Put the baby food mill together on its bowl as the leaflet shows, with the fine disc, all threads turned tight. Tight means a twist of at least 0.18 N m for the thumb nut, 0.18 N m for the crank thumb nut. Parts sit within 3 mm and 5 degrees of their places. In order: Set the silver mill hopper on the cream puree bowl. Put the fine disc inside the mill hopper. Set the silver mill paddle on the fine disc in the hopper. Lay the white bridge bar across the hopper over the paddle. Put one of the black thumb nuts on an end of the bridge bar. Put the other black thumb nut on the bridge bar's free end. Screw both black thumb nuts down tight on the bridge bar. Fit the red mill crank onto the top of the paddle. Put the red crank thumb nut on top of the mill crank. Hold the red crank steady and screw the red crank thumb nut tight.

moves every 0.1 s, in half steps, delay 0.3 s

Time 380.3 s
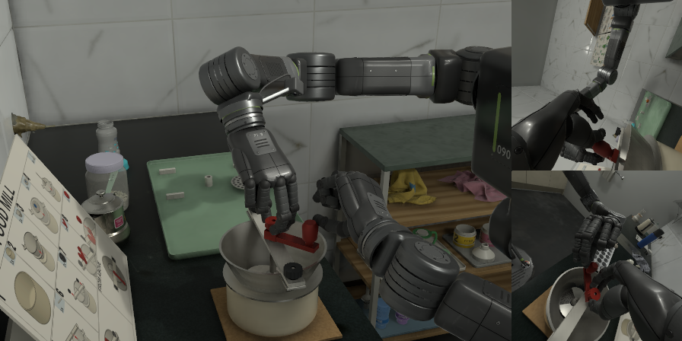C524 R505605437500600500547500412017t513531624i525563626m506563626r490543556l478542551e525574522 L523599435439544566478571433015t514469625i524439625m506439625r490460565l479461559e610614353

R502498502500452500500t503519494i498491497m500490496 L500484500500504500500
R502498500500430502500t503520493 L500492498500504500500
R502498500500420502500t502521493i498490497m500490496 L500496498500504500500
R504498502500426500500e529470398 L502496498500504502500
R504498502502444500500 L502496500500504502500
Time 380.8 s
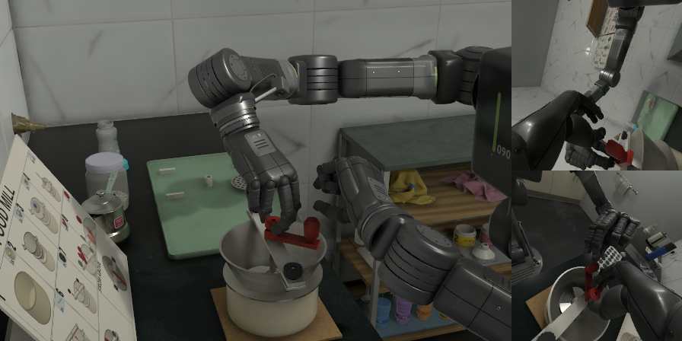C524 R505605437500600500567500426017t514531624i524563625m506563625r490543556l478542551e526574517 L523594435440544567477571433014t515468624i524439625m506439625r490460565l479461559e609612352

R502498504502470502500 L502498502
hold
R502498504500498500500
R502498504
hold
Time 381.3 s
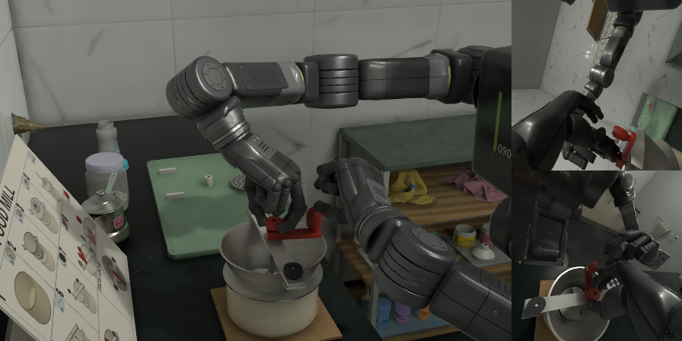C524 R505605437500600500594500466017t515531624i524563626m506563625r490543556l478542551e532568496 L523594434442543569474571434014t515468624i524439625m506439625r490460565l479461559e608612353

Rt501516495i499492497m499492496 L502500502
Rt500505499i500497499m500497499 L502516502
Rt500499500i500501500m500501500 L502534502e506512504
Rt500499500i499502500 L502538502e508514504
Rt500499500i499502500m500502500 L502530502e506514504
Rt500498500i500502500m500502500e502492498 L502518504e502510504
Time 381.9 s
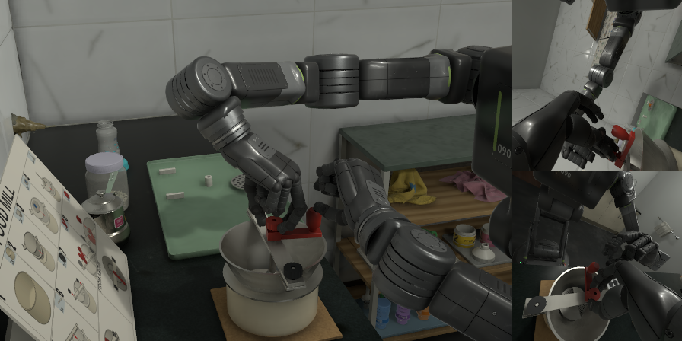C524 R505605437500600500594500466018t515530624i524563625m506563625r490543556l478542551e532568495 L523595434442543569474571434014t515468624i524439625m506439625r490460565l479461559e608613353

Rt500495500i500506500m500506500r500499501l500499501
Rt500494500i500506500m500506500r500499502
Rr500500505l501498505
Ri500501500r500499504l501499504
Rr500499507
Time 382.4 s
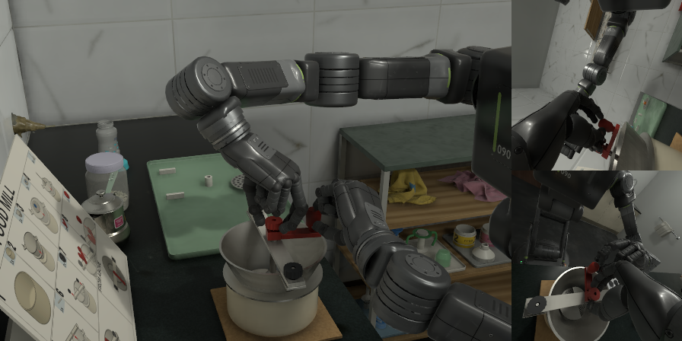C524 R505605437500600500594500466025t514527624i524567625m506567625r490542556l478541551e532567496 L523602434442543569474571434014t515468624i524439625m506439625r490460565l479461559e610615354

Rt501500500l500500502 L502498506500496500500
Rr500499504 L504500512500488500500
Rr500500502l500500502 L504504512500486500500
Rr500500501 L504506508500492500500
Rl500500502 L502506504
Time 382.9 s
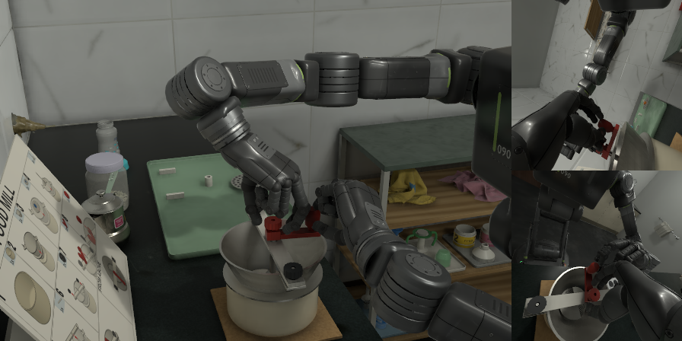C524 R505605437500600500594500466034t514522624i524571625m506572625r490541563l479540555e532567496 L523602434442543569475571434014t515468624i524439625m506439625r490460565l479461559e610615354

hold
hold
Rl501500501 Lm500502499
Lm500503499
Rt500506500i500494500m500494500
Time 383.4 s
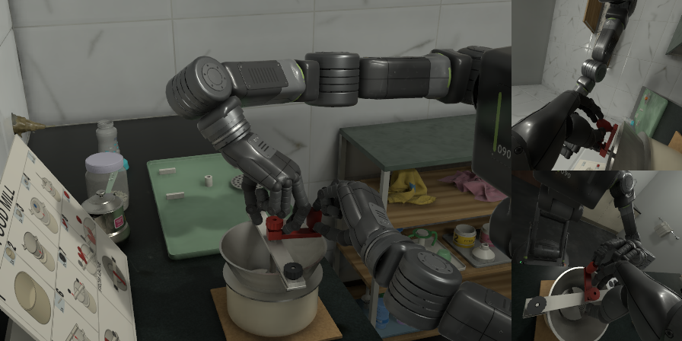C524 R505605437500600500594500466034t515522624i524571625m506572625r490540566l478540559e532567496 L523603435437543565479571433015t515468624i524438625m506437626r490460565l479461559e612616353

R500498502500502500500t500510500i500490500m500489500
R500498502500504500500t500505499i500498499m500498499 Lm500504499
Rt500501500i500499500m500499500
Rt500502499i499496499m500497499
Rt501509498i499492499m500493499r500500498l500500498
Rt501514496i499490498m500491497r500500497 Lm500504498
Rt501515496l501500497
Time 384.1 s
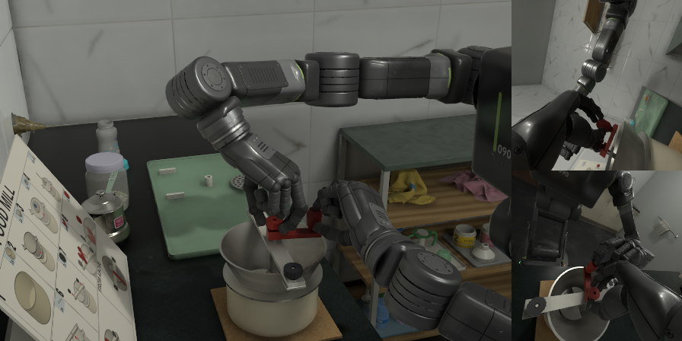C524 R505605437500600500593500465022t515529624i524567625m506566625r490540566l479539559e532568496 L524603435437543565479571433015t515468625i524438625m506437626r490460565l479461559e612616353

R500498504500512502500i498491497r500500497 Lm500505498
R500498504500534502500t501509498i498493498m500495498r500500497l501500498e478504556
R500498504500560500500t501510497r500500497l500500498 L500500504m500504499
R500498504498580500500t502512497i499492498m499494498r500500497l500500498
R500498504498592500500t503514496m499493497l500500498e479504614
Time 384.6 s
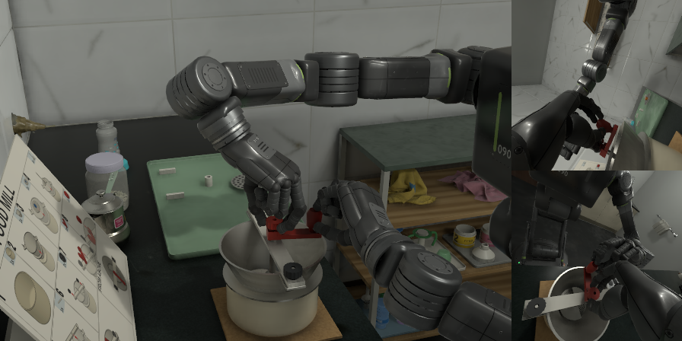C524 R505605437500600501592501462018t515531624i524564626m507563625r490540563l479540556e531568498 L524603435437543565479571433014t515468625i524438625m506438625r490460565l479461559e612616353

R502498502498596500500t504514496i498491498r500501497l500501498
R502498502498586500500t505514496l500501498
R502498502498570500500i498491497m500494498e500480560
R502496500498552500500t506514496r499501499l500501499 Lm500502500
R502498500498536500500
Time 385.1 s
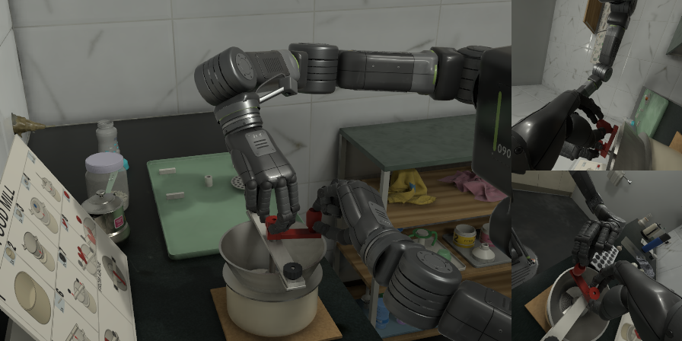C524 R505605437499600502546502411017t513531624i525564626m506562625r491540559l479540553e526569523 L523603435437543565479571433014t515468625i524438625m506440625r490460565l479461559e612616353

R502498500498522500500
Rt508515496i498493498r500501499
Lm500502500
Rt510515496r500501499
hold
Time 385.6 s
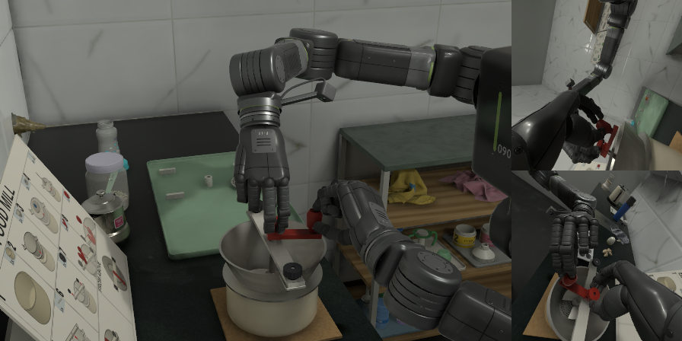C524 R505605437500600501505501400017t511530624i524562625m506562625r490542557l478541551e526565533 L523603435437543565479571433014t515468625i524438625m506439625r490460565l479461559e612616353

R502496502500502500500t505508498i499496499m500497499 Lm501502499
R502498502500504500500t499500500i500499500m500501500
R502498502500504500500t499499500i500501500
Rt500499500i500502500m500502500 Lm500502499
R500498502500490500500t501498500i500502500m500502500
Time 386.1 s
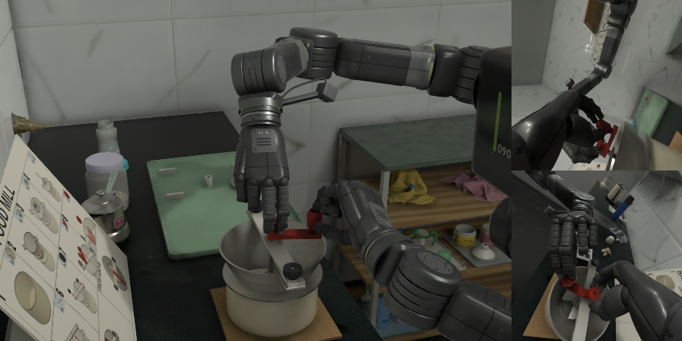C524 R505605437500600501503501400017t512530624i524563625m506562625r490543556l478542551e526565533 L523603435437543565479571433014t515468625i524438625m506439626r490460565l479461559e612616353

R500498502500466500500t501498500i500503500m500503500
R502498502500442500500t502494500i500506500m500507500r500499504l500499502
R502500502500422500500t502495500i499505500l501497503e498520438
R502498502500410500500t503497500r500497504l500498505
R502498500500406500500r500499505 Lt499500499
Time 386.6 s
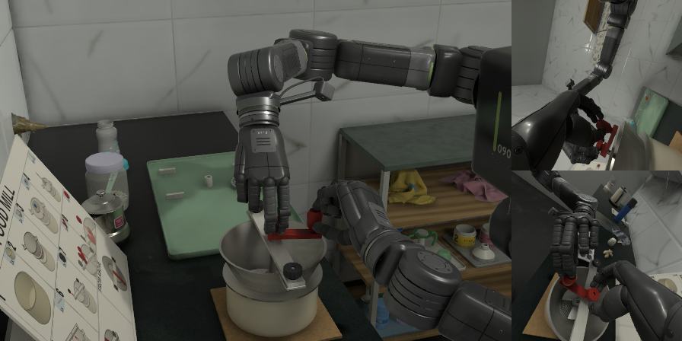C524 R505605437500600501508501400022t511527624i525565626m506564625r490543556l478542551e526566532 L523603435437543565479571433014t515468625i524438625m507438625r490460565l479461559e612616353

R502498500500414500500i500501500l501500503
R502498502500430500500r500501503l501500502 Lt500501500m499503499
R502498504500448500500r500500502 Lt500500501m499504499
R502498504502466500500r500500502l500500502e524482444
R502498504502480502500
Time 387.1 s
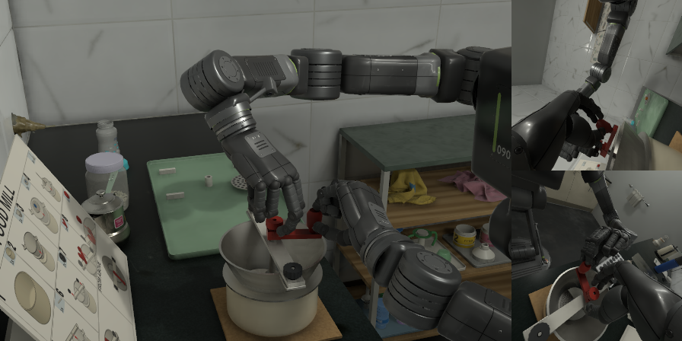C524 R505605437500600500578500438033t515522624i524571626m506571625r490540563l478539557e527569510 L523603435437543565479571433014t515467624i524438625m507438625r490460565l479461559e612616353

hold
R500498504500498500500
R500498504 Lt501500499
Lm501504499
Rt500505500i500494500m500495500
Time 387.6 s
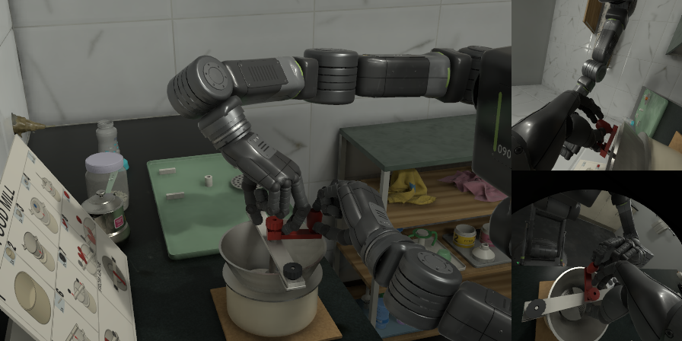C524 R505605437500600500593500463034t515522624i524571626m506571625r490540566l479539559e531567498 L524603435437543565479571433015t515468625i524438625m506438626r490460565l479461559e612616353

R504498504500502500500t500511500i500489499m500490500
R506498504500504500500t501505499i500496499m500498499
Rt500499500i500498500m500499500 Lm500504498
Rt501506498i499497499m500497499
Rt502516496i499492498m500492498r500500497l500500498
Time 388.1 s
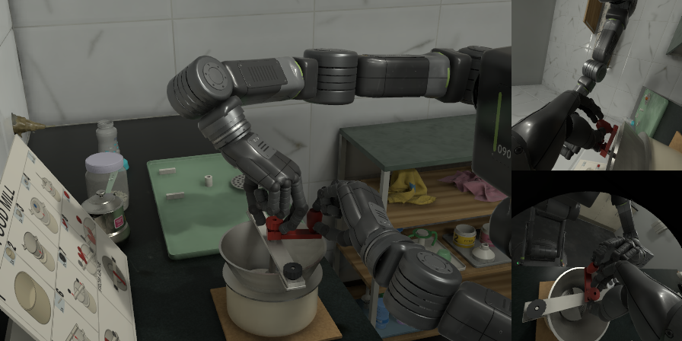C524 R505605437500600500592500462021t515528624i524564625m506565625r490541566l479539559e531567498 L523603435437543565479571433015t515468624i524438625m507438626r490460565l479461559e612616353

Rt503525492i498488496m499488496l501500497
Rr500500497
Rt502523492i498488497r500500497l501501497
hold
R502498502500506500500r500500497l500500498e498494508
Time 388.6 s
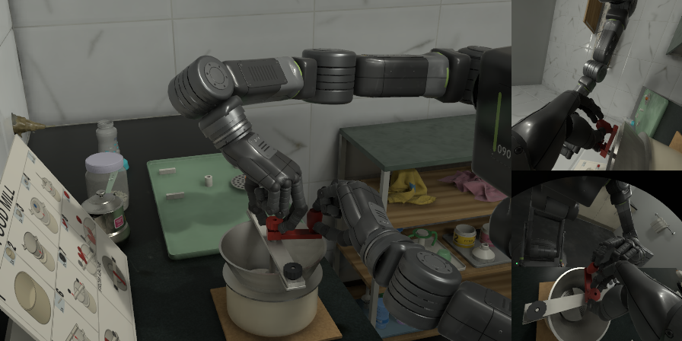C524 R505605437500600500592500461018t515530624i524563625m506563625r490540563l479539557e531567499 L523603435437543565479571433015t515468624i524438625m507438625r490460565l479461559e612616353

R502498502500520500500r500500497l500500498
R500498504500530500500
R500498504498534500500r500501497l500501498
R500498502498534502500
R500498502500534500500m500489495 Lt499500501
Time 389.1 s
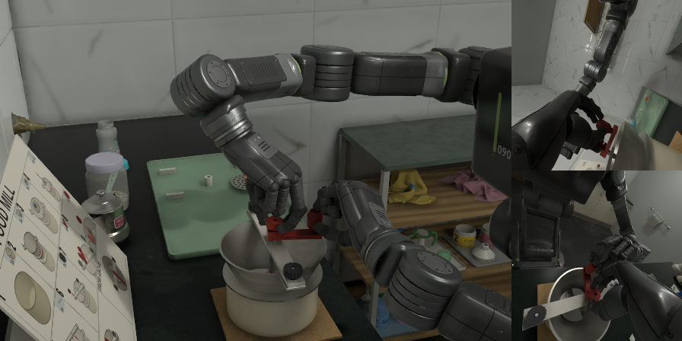C524 R505605437500600501588500453017t514530624i523562625m505563625r490540559l479540554e530566502 L523603435437543565479571433015t515468624i524438625m507439625r490460565l479461559e612616353

R500498502500534500500t507523492i498490496m500488495r499501499l500501499 Lm499503499
R500498500498534500500e494494544
R500498502498536500500 Lt500499500
R500498502500536500500 Lm500503500
R500498502500530500500t510523492r500501499 Lt501499500
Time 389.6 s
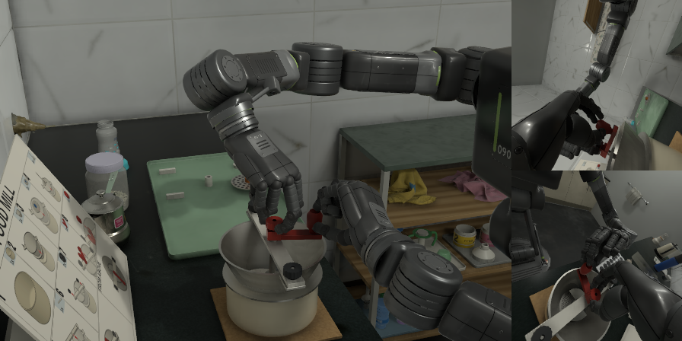C524 R506605437500600501572501431016t510531623i524561625m506564625r490541557l478541552e527567514 L523603435437543565479571433015t515469625i524438625m506439625r490460565l479461559e612616353

R500498500500520500500
R500498500500512500500 Lt501498499m501502499
R500498500500510500500t511524492 Lt502498499
R500498502498510502500
R500498502498510502500t512524492
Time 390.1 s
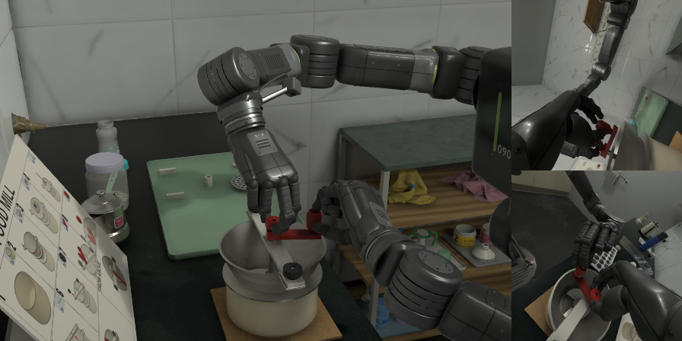C524 R506605437500600501550500414016t510530623i524561625m506564625r490543556l478541551e526566523 L524603435437543565479571433015t514469625i524438625m506440625r490460565l479461559e612616353

R500498502500510500500
R500498502500510500500 Lt501498500m500502500
R498498502500510500500t513524491
R500498500500510500500 Lm500501500
R500498500500510500500
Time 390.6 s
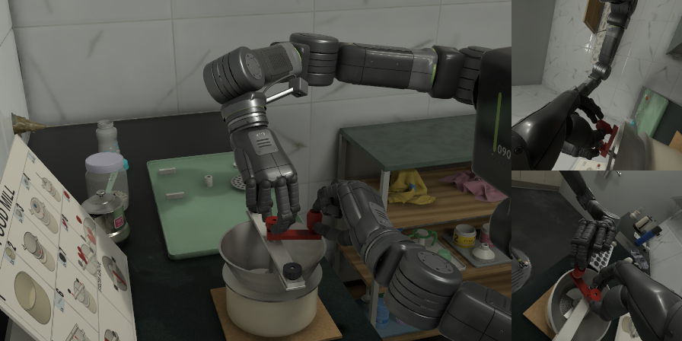C524 R506605437500600500544500410017t511530624i524561625m506563625r490543556l478541551e526566525 L523603435437543565479571433015t515468624i524438625m506439625r490460565l479461559e612616353

R500498502500512500500 Lt502497499
R500498502500512502500
R500498500500510502500
R500498500500510500500
R500498500500510500500t513525491 Lt502497500
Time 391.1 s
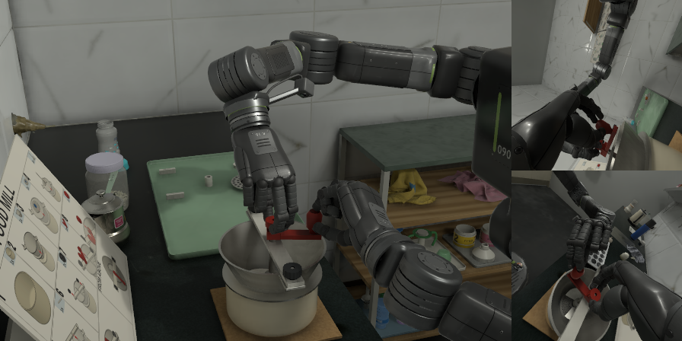C524 R505605437500600500535500406017t512530624i524561625m506563625r490543556l478541551e526565528 L523603435437543565479571432015t515468624i524438625m506438625r490460565l479461559e612616353

R500498502500510500500
R500498502500512500500
R500498500500512500500e502488506
R500498500500510500500
R500498500500510500500 Lm501502499
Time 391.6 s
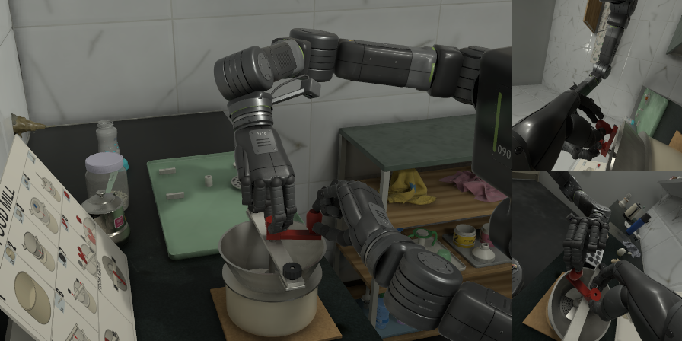C524 R505605437500600501527500404017t512530624i524561625m506563625r490543556l478541551e526565530 L523603435437543564479571432015t515468625i524438625m506438625r490460565l479461559e612616353

R502498502500512502500
R502498502500510502500t513525491m499488495
hold
R500498500 Lt503497499
Rt514525490 Lm499503499
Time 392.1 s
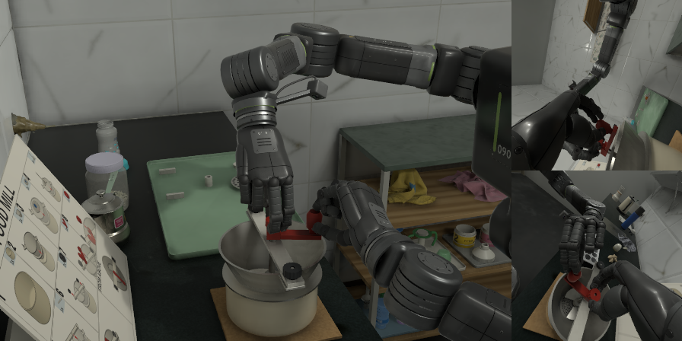C524 R505605437500600501518501402017t513530624i524561625m506563625r490543556l478541551e526562532 L523603435437543564479571432015t515468625i524438625m507438625r490460565l479461559e612616353

hold
hold
Rt510520493i498493497m500491496
Rt503507499i499497500m500497499 Lm500504499
Rt500499500i500501500m500501500
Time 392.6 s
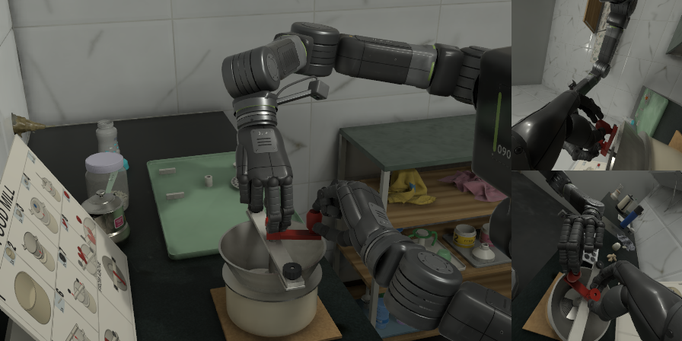C524 R505605437500600500517500402017t514530624i524561625m506562625r490543556l478541551e526562532 L523603435437543564479571432015t515468624i524438625m506438625r490460565l479461559e612616353

Rt500499500i500501500m500501500
Rt501499500i500502500m500502500 Lm500504499
Rt501499500i500502500m500502500
Rt501495500i500506500m500506500r500499501l500499501
Rt502494500i500508500r500497503l500499504 Lt501498500m500505498
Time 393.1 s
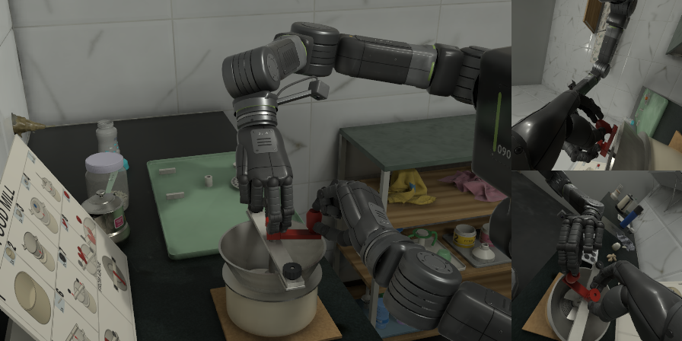C524 R505605437500600500517500401021t513527624i524563625m506564625r490543556l478541551e526562532 L523603435437543565479571432014t516467624i524438625m506438626r490460565l479461559e612616353

Rt501497500i500505500r500498506l500499503
Rl501499506 Lm500506498
Rm500501500r500500503 Lt500499500
Rr500500502l501499504
Rr500500502
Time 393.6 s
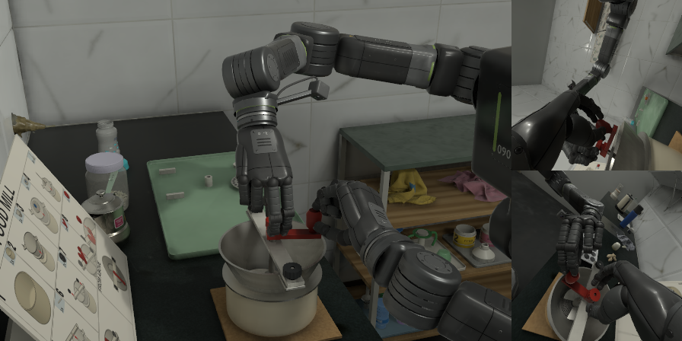C524 R505605437500600501517501401033t515522624i524570625m506570625r490540560l478540554e526562532 L523603435437543565479571433014t516466624i524438625m506437626r490460565l479461559e612616353

Rr500500502 Lt500499500m500506497
Rr500500502 Lt499500500
R502498502500496500500r500500502
R502498502500472500500 L500498502
R500498502500448500500 L500496502
R500500502500438500500 L500494502
R502498502500440500500e502510440 L500494502t499499499
